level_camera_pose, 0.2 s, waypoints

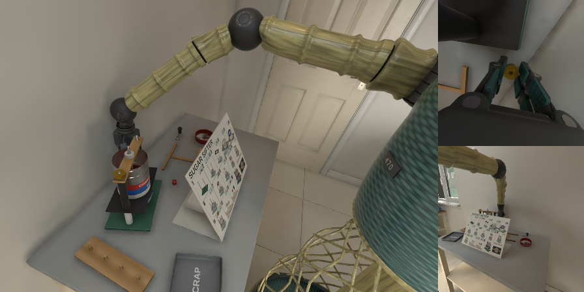R -280 636 663, -1 100 0, -99 -1 12, 25. Base. Camera 720, 8 61 79, 99 -14 0
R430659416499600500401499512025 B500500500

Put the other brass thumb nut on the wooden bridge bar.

R430644416500600500401500512016
